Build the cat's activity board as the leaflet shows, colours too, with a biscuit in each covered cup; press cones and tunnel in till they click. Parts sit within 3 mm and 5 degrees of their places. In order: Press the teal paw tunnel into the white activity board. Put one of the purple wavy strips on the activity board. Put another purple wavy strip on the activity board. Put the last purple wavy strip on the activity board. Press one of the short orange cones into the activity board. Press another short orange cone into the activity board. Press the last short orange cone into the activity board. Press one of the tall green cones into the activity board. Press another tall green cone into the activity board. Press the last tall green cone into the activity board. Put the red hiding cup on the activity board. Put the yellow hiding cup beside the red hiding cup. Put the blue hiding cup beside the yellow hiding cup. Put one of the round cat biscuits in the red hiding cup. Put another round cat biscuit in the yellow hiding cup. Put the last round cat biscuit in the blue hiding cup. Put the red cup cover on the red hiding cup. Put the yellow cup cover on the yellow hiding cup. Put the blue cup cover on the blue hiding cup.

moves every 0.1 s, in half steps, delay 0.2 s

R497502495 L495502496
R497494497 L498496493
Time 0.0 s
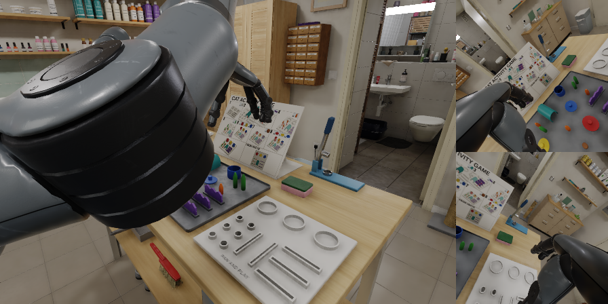C522 R511531382501600500591499542096t517487622i529606624m506607625r482607621e485509284 L446536459500600501410501455096t517513622i529394623m506393625r482393621e349546451

R496482499e502490518 L497484495e517470506
R496466499e502472518 L495468496e515454505
R497454497e502464518 L493454496e515440505
R495448496e500462519 L494450494e515434505
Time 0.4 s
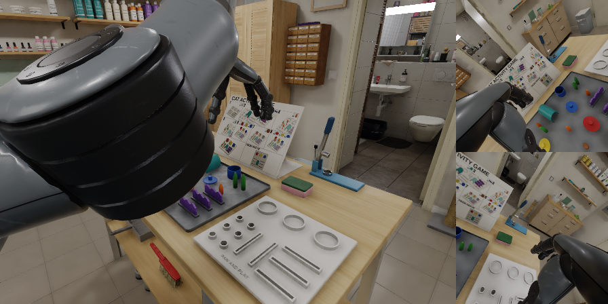C522 R511527382501600500591499542096t517487622i529606624m506607625r482607621e485505284 L446532459500600501410500456096t517513622i529394623m506393625r482393621e350542451

R497452497e500464519 L496452494e515436507
R497464497e502472518 L497464497e515446505
R497466497e502472518 L497466497e513446504
R496466499e502472518 L497468495e513446504
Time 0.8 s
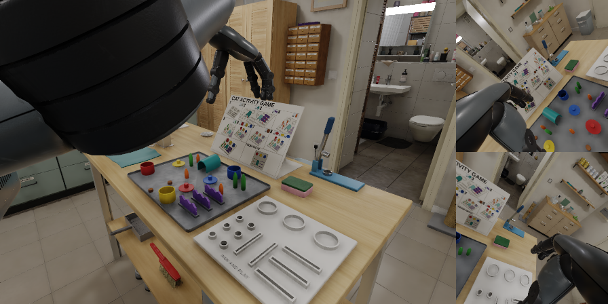C522 R511516382501600500591499542096t517487622i529606624m506607625r482607621e485495284 L446522459500600501410500456096t517513622i529394623m506393625r482393621e350532451

R497474497e505476516 L496476494e511452504
Le509468503
R497500497
hold
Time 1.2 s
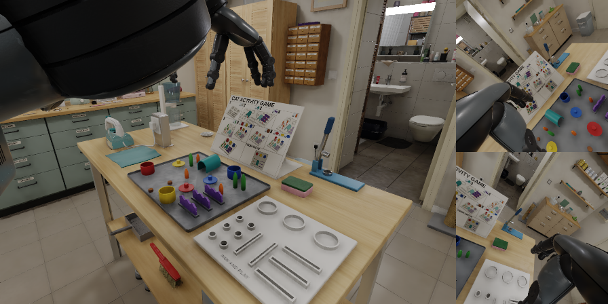C522 R511511382501600500591499542096t517487622i529606623m506607625r482607621e485489284 L446516459500600501410500456096t517513622i529394623m506393625r482393621e350526451

L497500497
hold
B500500498
B500500489
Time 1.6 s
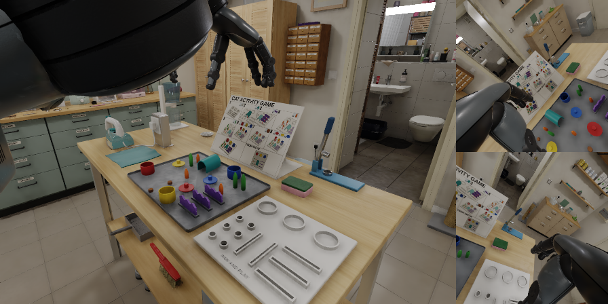C522 R511511382501600500591499542096t517487622i529606623m506607625r482607621e485489284 L446516459500600501410500456096t517513622i529394623m506393625r482393621e350527451

B500500473
R500500494 L499502491 B500500455
B500500441
L502500488 B500500436
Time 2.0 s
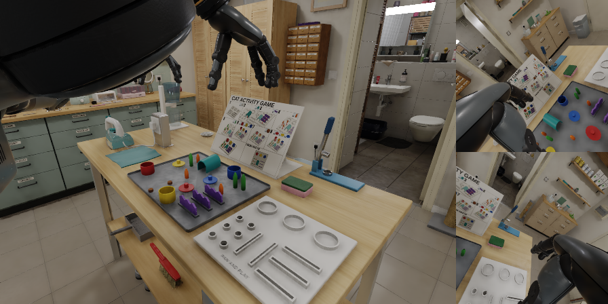C522 R514511373501600500593499536096t517487622i529606623m506607625r482607621e482489276 L455517454500600500407500462096t517513622i529394623m506393625r482393621e359527452

B500500436
R495500496 B500500443
B500500456
B500500471
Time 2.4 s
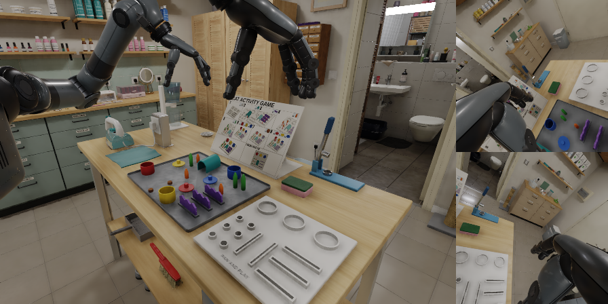C522 R522511343501600500599499517096t517487622i529606623m506607625r482607621e471489255 L480516434500600501402500481096t517513622i529394623m506393625r482393621e384526453

B500500489
R494500504 L492502504
hold
R495500503
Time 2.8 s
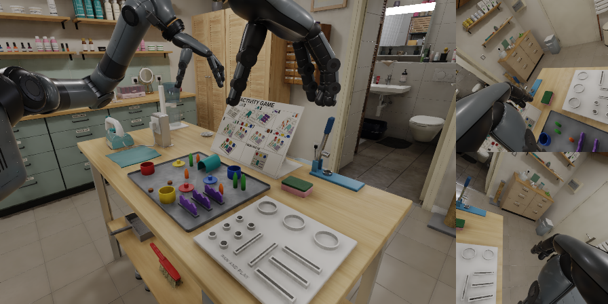C522 R523511336501600500599499512096t517487622i529606623m506607625r482607621e468489250 L485516429500600501401500486096t517513622i529394623m506393625r482393621e391526452

R496500499
hold
hold
hold
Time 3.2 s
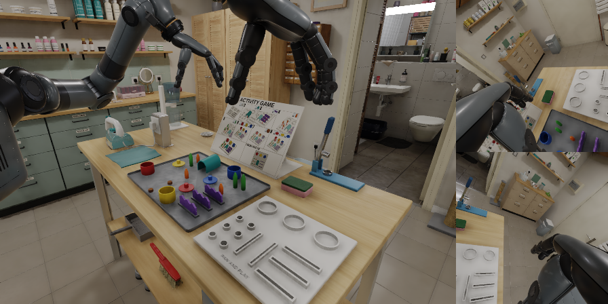C522 R523511337501600500599499512096t517487622i529606623m506607625r482607621e468489251 L485516430500600501401500486096t517513622i529394623m506393625r482393621e391526452

hold
R494502498 L494502500
R495502496 Lr500502500
Lr502520501
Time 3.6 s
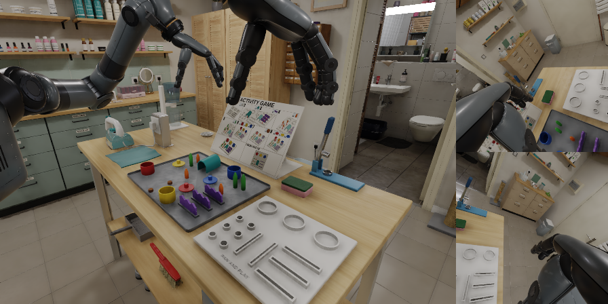C522 R523511337501600500599499512096t517487622i529606623m506607625r482607621e468489251 L485516430500600501401500486096t517513622i529394623m506393625r482393621e391527452

Lr504551488
Lr505563459
Lr503545449
hold
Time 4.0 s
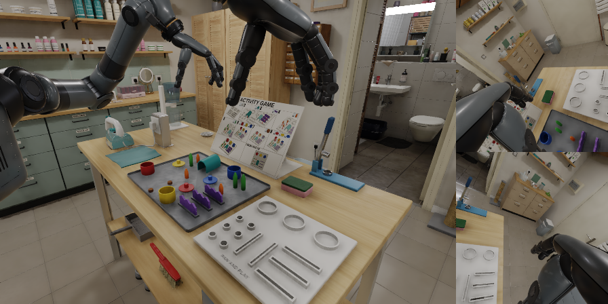C522 R523511336501600500599499512096t517487622i529606623m506607625r482607621e468489251 L485516430500600501401500486096t517513622i529394623m506393625r486443609e391527452

R496500499
Lr500500494
R497500497 L494504498t500498501i500502501m500503500r500499496
R502500488 L494512504500504500500t500492502i499508501m500508500
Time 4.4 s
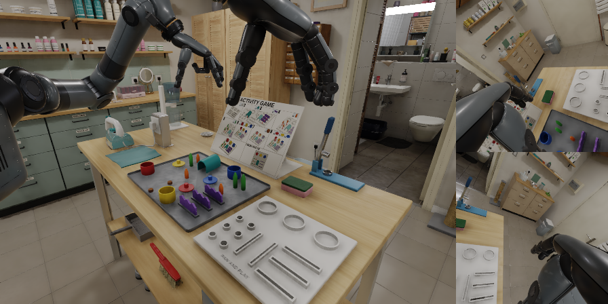C522 R523511336501600500599499512096t517487622i529606623m506607625r482607621e468489251 L485516430500600501401500486096t517513622i529394623m506393625r487461570e391527452

R506500477 L495524515500508500500t500489502i499511501m500512500
R513502460 L495538528500512500500t500489501i499512500m500512500
R520502448 L495552539500516500500t500495500i500504500m500505500
R529500432 L496568549500522500500t500497500i500504500m500505500
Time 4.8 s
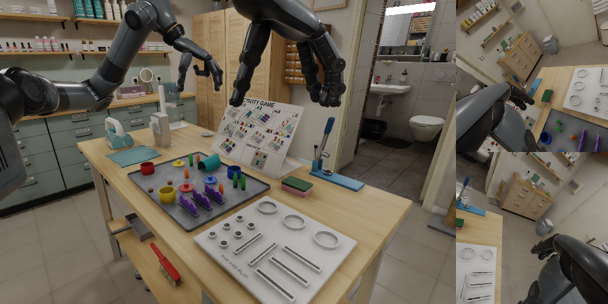C522 R525511332501600500599499512096t517487622i529606623m506607625r482607621e467490247 L485521434500600501400500491081t517502624i528405625m506404625r487460567e389531451

R535500423 L497580560500526500500t500497500
R536502417 L495584564498526499500t500490501i500506501m500505500r500500499
R535500417 L495586564500526500500t500499500i500501500m500501500
R529500427 L495584564500528500500t500494500i500504500m500504500
